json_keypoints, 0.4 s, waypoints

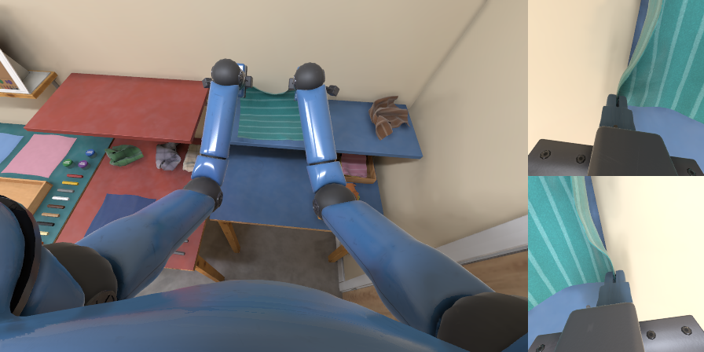R 775 -48 1243, 73 1 -68, 68 2 73, 2. L 774 154 1242, 74 -3 -68, -68 1 -74, 2. Base. Camera 99 7 1755, 51 6 -86, 11 -99 0
{"right": {"points": [687.6, -50.0, 1325.1, 767.7, -48.4, 1235.1, 782.7, -47.9, 1251.0]}, "left": {"points": [685.9, 157.1, 1323.1, 766.7, 154.1, 1233.8, 781.5, 153.8, 1249.9]}, "base": [0.0, 0.0, 0.000]}

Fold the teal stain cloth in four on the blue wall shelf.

{"right": {"points": [656.4, -58.5, 1304.8, 739.7, -55.2, 1217.9, 753.2, -54.6, 1233.3]}, "left": {"points": [648.5, 151.2, 1305.0, 732.4, 151.3, 1218.6, 745.5, 151.3, 1233.6]}, "base": [-0.1, 0.0, 0.000]}
